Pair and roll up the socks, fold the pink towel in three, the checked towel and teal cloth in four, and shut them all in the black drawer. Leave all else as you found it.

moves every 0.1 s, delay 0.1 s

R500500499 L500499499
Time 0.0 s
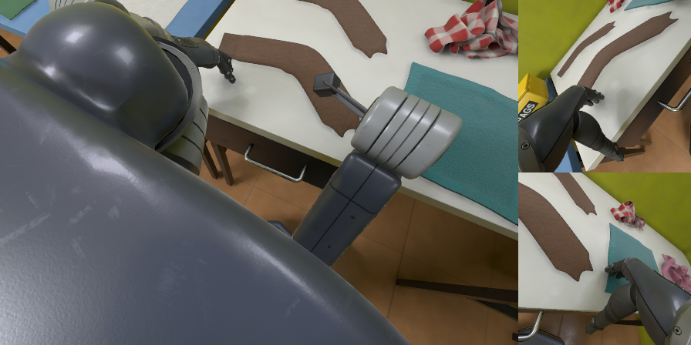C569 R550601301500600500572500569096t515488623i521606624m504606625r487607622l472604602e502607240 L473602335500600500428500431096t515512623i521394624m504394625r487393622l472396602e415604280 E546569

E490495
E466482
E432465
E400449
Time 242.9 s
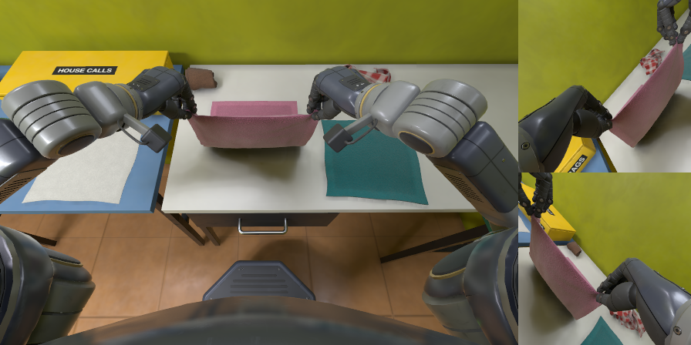C562 R528594331485594530458467585000t515537625i520551626m503549625r487547622l472549609e610596273 L464594331515594530459533415000t514461625i520448626m504450626r487453621l472451609e377579263 E500562

R500512475492497496500 L501512475492503505500
R500511476491497496500 L501511475492503504500
R500509477492497496500 L501509476492503504500
R500507479494497496500 L500507479493503504500
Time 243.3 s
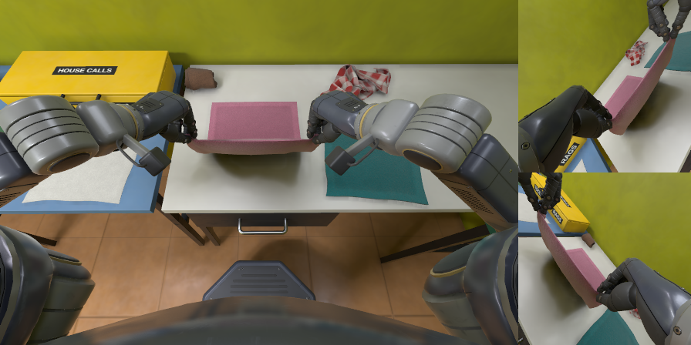C562 R528599321490598518453480586000t515537625i520551626m503549625r487547622l472549609e611595272 L464599320510598518453520414000t514461625i520448626m504450626r487453621l472451609e375575262 E500562

R500505484495498497500 L500505485495502502500
R500503490496499498500e502495504 L500503490497501501500
R500501495e502495502
L500500498
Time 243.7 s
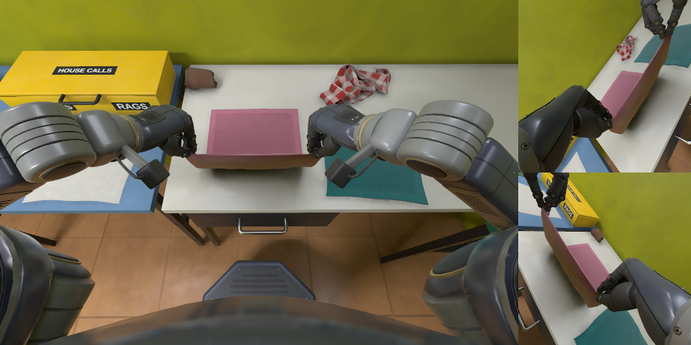C562 R528601316493599512451486586000t515537625i520551626m503549625r487547622l472549609e611593273 L464601316508599512451515414000t514461625i520448626m504450626r487453621l472451609e375574261 E500562

hold
hold
hold
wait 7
R500503497 L500503498499500501500
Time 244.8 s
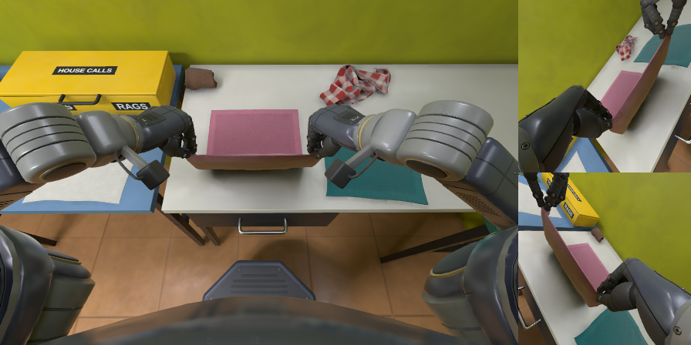C562 R528601316493599512451486586000t515537625i520551626m503549625r487547622l472549609e612593273 L464601316508599512451515414000t514461625i520448626m504450626r487453621l472451609e375574261 E500562

R500508496 L501508496
R500513495499500499500 L501513495
R500517495 L500516495499500500500e500507492
R500518496 L500518495499500501500
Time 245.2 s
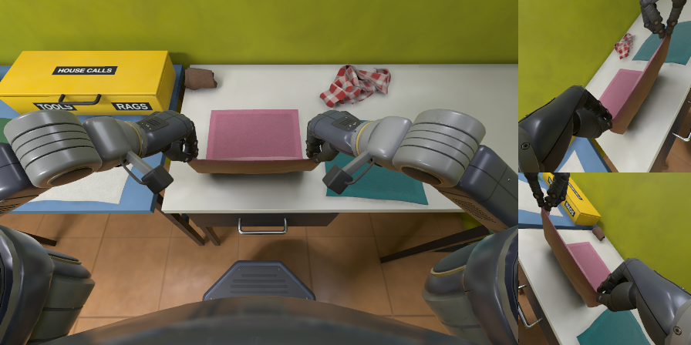C562 R527606314494599511451487586000t515537625i520551626m503549625r487547622l472549609e611597269 L464606314507599511451513414000t514461625i520448626m504450626r487453621l472451609e375577259 E500562

R500517496499500500500 L500518496499500501500
R501517497498500499500 L501517498499500501500
R501517498 L500517498499500501500
R500517499499500499500 L500516498499500501500
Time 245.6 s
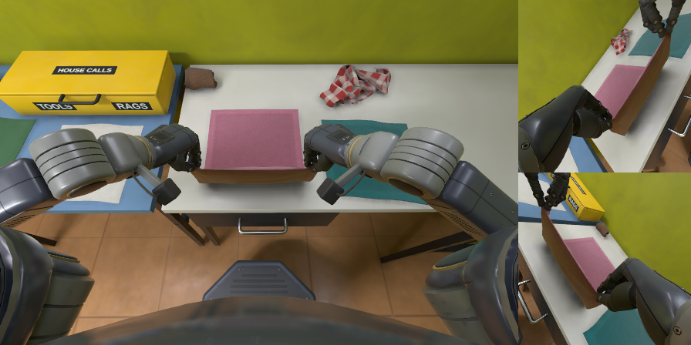C562 R528613313494599509451489586000t515537625i520551626m503549625r487547622l472549609e611601263 L464613314505599509450511414000t514461625i520448626m504450626r487453621l472451609e376581257 E500562

R500516499 L500515499
R500515500500501500500 L500515500500499500500
R501514501502503501500 L500515502501497499500
R501514505503504502500 L500514505503495498500
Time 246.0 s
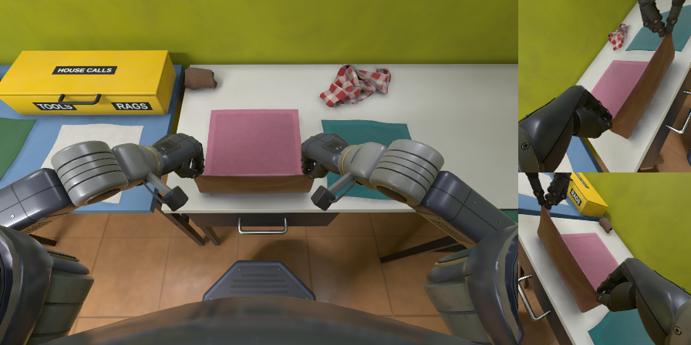C562 R528621314495599509452490587000t515537625i520551626m503549625r487547622l472549609e610604257 L464620314505599509452510413000t514461625i520448626m504450626r487453621l472451609e378586254 E500562

R500514508504505502500 L500514508504495498500
R500513511505506502500 L500513511505495498500
R500513513505506502500 L499513513505494498500
R500513513505505502500 L500513512505494498500
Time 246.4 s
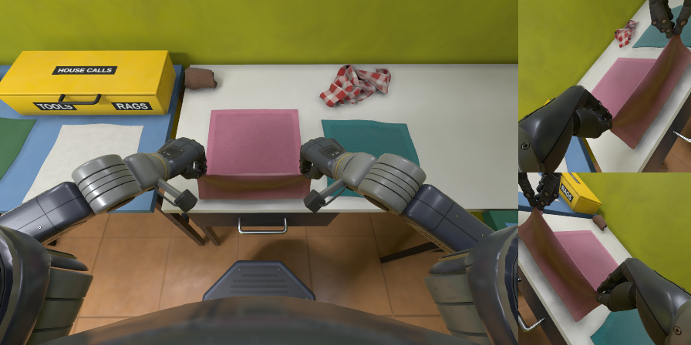C562 R528627318493598516459483590000t515537625i520551626m503549625r487547622l472549609e607608251 L464627318507599516459517410000t514461625i520448626m504449626r487453621l472451609e381594250 E500562

R500513511505505502500 L500513511505495498500
R501512511506506502500 L500512511506495498500
R501512511506506502500 L500512511507495498500
R500512511506505502500 L500512511507495498500
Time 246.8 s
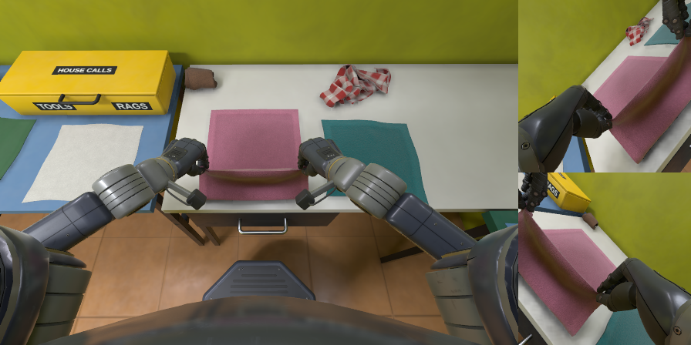C562 R528632323492597523466476591000t515537625i520551626m503549625r487547622l472549609e605610246 L464632323509597523466524409000t514461625i520448626m503449626r487453621l472451609e385600246 E500562

R500512511507505502500 L500512511506495498500
R500512511507505502500e496503493 L500512511506494498500e510510494
R500511511506505502500e499500499 L500511511506494498500e506506498
R500510511506505502500e498501500 L499510511506495498500e506507498
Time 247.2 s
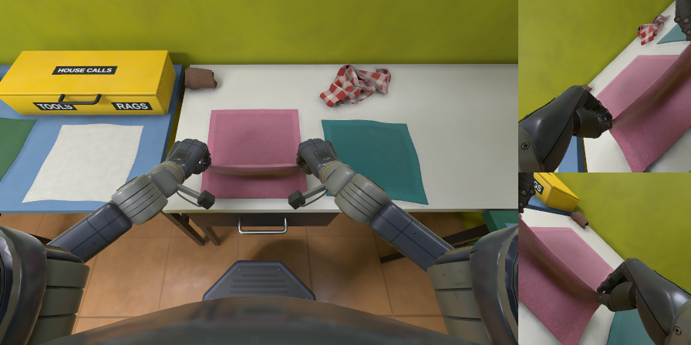C562 R528638330491594534475465590000t515537625i520551626m503549625r487547622l472549609e602613243 L464638330509594534476535410000t514461625i520448626m503449626r487453621l472451609e390607241 E500562

R500509509505504502500e497504499 L499509510506496499500e507508497
R500506506504503501500e498502500 L500506506504498499500e505505499
R500503504503502501500e500500502 L501503503502499499500e502502501
L500501501501499500500e501501502
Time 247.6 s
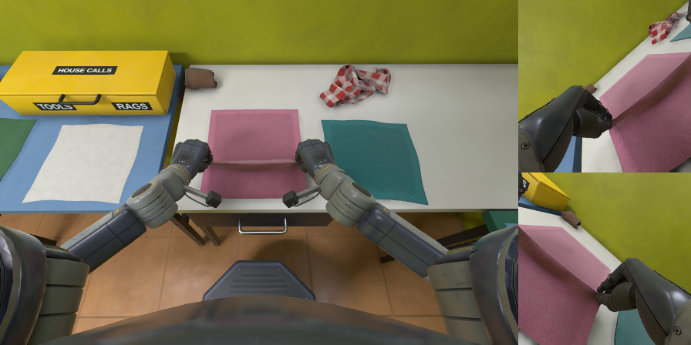C562 R528641334491591540481459589000t515537625i520551626m503549625r487547622l472549609e601614243 L464641334509591540480541411000t514461625i520448626m503449626r487453621l472451609e392609240 E500562

Le500501501
hold
hold
hold
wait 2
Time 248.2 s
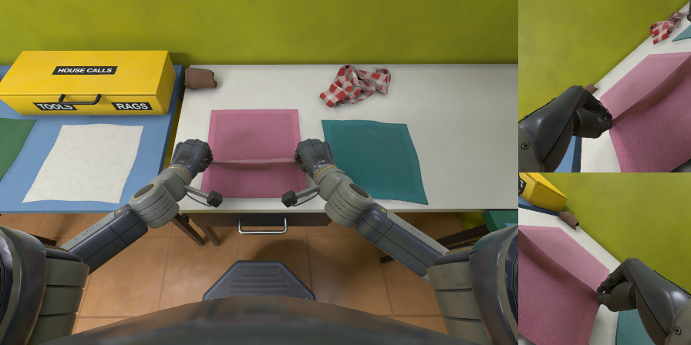C562 R528642334491591541482458589000t515537625i520551626m503549625r487547622l472549609e601614243 L464642334509591541481542411000t514461625i520448626m503449626r487453621l472451609e392609241 E500562

R500502500499500500500 L500502501499499500500
R500504502498501499500 L500504502
R500506504497501499500 L501506504497499500500
R500508505496502500500 L500508505496498501500
R500509505495502499500 L500509505495498501500
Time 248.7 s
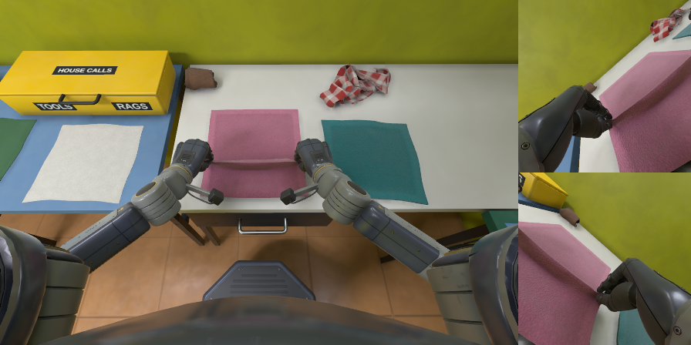C562 R528643335492592539482460590000t515537625i520551626m503549625r487547622l472549609e600615245 L464643336508592539482540410000t514461625i520448626m503449626r487453621l472451609e393610243 E500562

R500508505495502499500 L500508505495498501500
R500507505494502499500 L500508505494498501500
R500507504493502499500 L500507504493498502500
R499506503493502499500 L500506503493498502500
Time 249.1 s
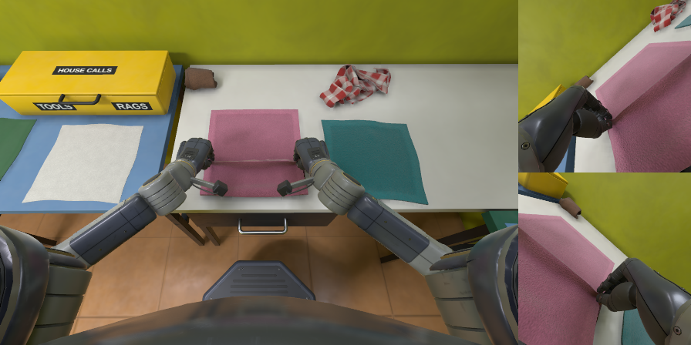C562 R528648338495595530485470594000t515537625i520551626m503549625r487547622l472549609e596618250 L464648338505595530485530406000t514461625i520448626m503449626r487453621l472451609e395612250 E500562

R500505503493502499500 L501505502493498501500
R500504502495501499500 L500504502495499500500
R500503501497501499500 L500502501497499500500
hold
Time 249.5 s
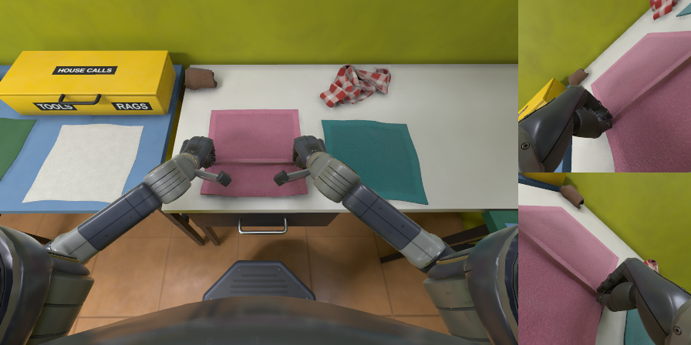C562 R527650339496598522486478597000t515537625i520551626m503549625r487547622l472549609e594619253 L464650339504598522486522403000t514461625i520448626m503449626r487453621l472451609e397613253 E500562

hold
hold
Rt504529487i499484493m502494497r500502500l500502500 Lt504473488i499517493m501508496r500498500l500499500
Rt502514494i500497498m501504499r500508500l499507501 Lt502489494i500504497m501498498r500491501l499495500
Rt500495499i499512500m500516501r499518500l499517501 Lt500507499i499488501m500487500r499484501l499484501
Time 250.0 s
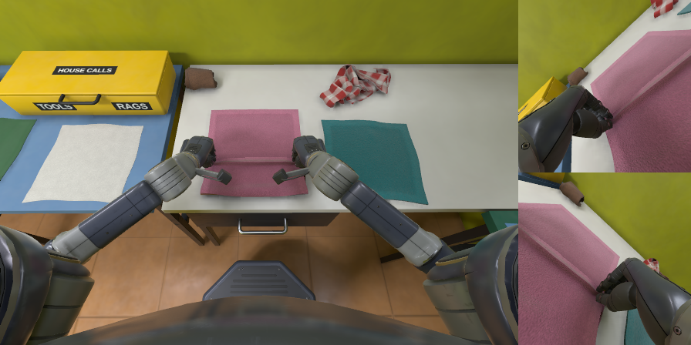C562 R528650339497598521487479597000t516538625i523552626m504551625r487549622l472552610e593619253 L464650339503598521487521403000t515461625i523448626m504448626r487450622l472449609e397613254 E500562

R500500499t499488499i499516500m500514500r500521501l500519500 Lt500514500i498484500m500485500r500484501l500481500
Rt500485500i499517499m501515500r501513500l501512499 Lt501517501i499484499m500485500r501491499l501488500
Rt500488500i500509499m501507499l501506499 Li500492499m500493500r501493499l501493499
Rt500491500i499502499m500503500 Lt500507500i500498499
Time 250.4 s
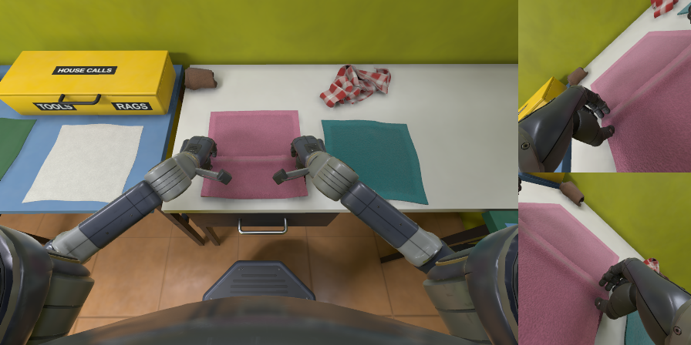C562 R528650339497598521487479597028t515526624i521570625m504568625r488568622l472569609e593619253 L464650339503598521487521403028t515474624i521431625m504431625r488434621l472432610e397613254 E500562

Rr500501500 Li500501500
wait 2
Rt499498501 Lt499502500
Rt499499501
Lt499501500
Rt499500501
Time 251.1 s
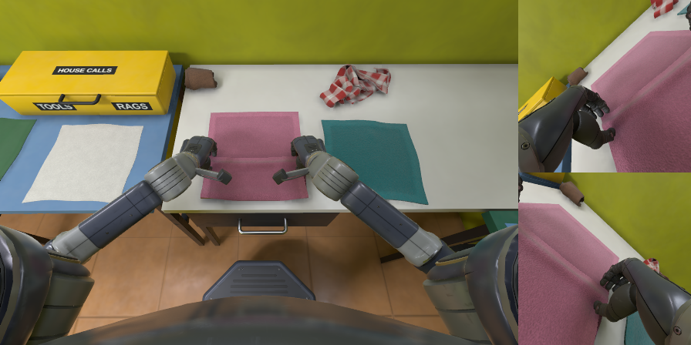C562 R528650339497598521487479597030t515523624i521569625m504568625r488569622l472570609e593619253 L464650339503598521487521403030t515476624i521432625m504431625r488431621l472430609e397613254 E500562

hold
Lt499500501
Rt499500500
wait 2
Rt500501500 Lt499500500
hold
R501498500500499500500 L500498500
R500494500 L500494501499501501500
R501489502499498500500 L499489502498502501500t499500500
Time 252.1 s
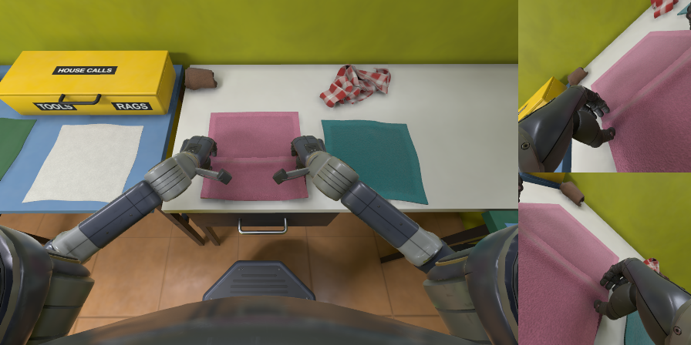C562 R528650339497598520486480597029t515525625i521569625m504568625r488569622l472570609e594619254 L464650339503598521487521403029t515475625i521432625m504431625r488431621l472430609e397613254 E500562

R501484503498498499500 L499484502498503500500
R501482504497495499500 L499482503498505500500t501499500
R501483504497490499500 L499483504497510501500
R502484505497487498500 L499485505496513502500
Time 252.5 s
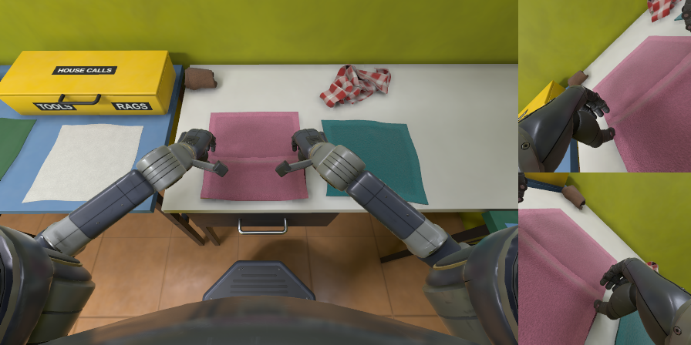C562 R528644340497599517482483597029t515525625i521569625m504568625r488569622l472570609e595617258 L464644340503598517482518403029t514475625i521432625m504431625r488431621l472430609e394610259 E500562

R502485506497485498500 L498486506497515502500e481468522
R503486507497484498500 L498486507497516502500
R503487508497485499500 L497486508497515502500
R503488509497485499500 L497487509497515501500
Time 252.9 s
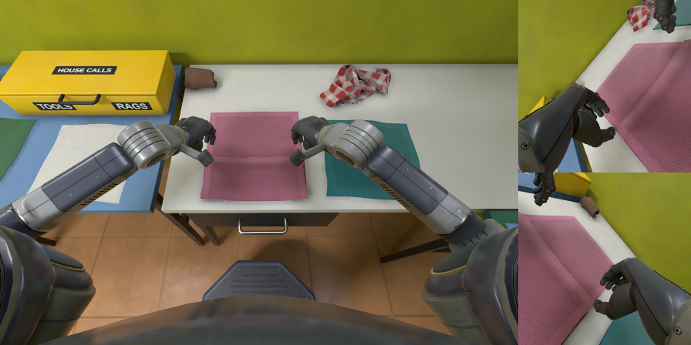C562 R529637343497599511458489590029t515525625i521569625m504568625r488569622l472570609e604605269 L463637343503599511458511410028t515475625i521432625m504431625r488431621l472430609e385593270 E500562

R503488509496485498500 L497489509496515501500
R503489510496485498500 L497489510496515502500
R503491511497485498500 L497490511497515502500
R504492511497485499500 L497492511497515501500
